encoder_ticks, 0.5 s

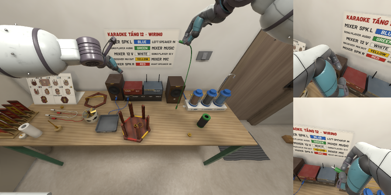R joints 110 60 -77 114 79 -73 75, 663 -191 586, 7 41 -91, 98 -18 0, 0, tips 25 43 134, 27 68 136, 9 55 79. L joints 118 57 -109 125 49 -69 131, 677 175 432, 36 -44 -82, -76 -65 1, 15, tips 24 -33 133, 26 -83 135, 9 -55 93. Torso joints 560. Base. Head 0 45. Camera 121 0 743, 71 0 -71, 0 -100 0
3304,2734,1167,3344,2945,1217,2902,0,25,43,134,27,68,136,9,55,79,3394,2698,813,3474,2605,1258,3539,15,24,-33,133,26,-83,135,9,-55,93,560,0,0,2048,2047,2559

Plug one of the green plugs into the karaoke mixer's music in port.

3304,2734,1167,3344,2945,1217,2901,0,27,60,125,31,52,127,9,55,80,3394,2699,813,3474,2605,1258,3539,15,24,-33,133,26,-83,135,9,-55,93,560,0,0,2048,2046,2559
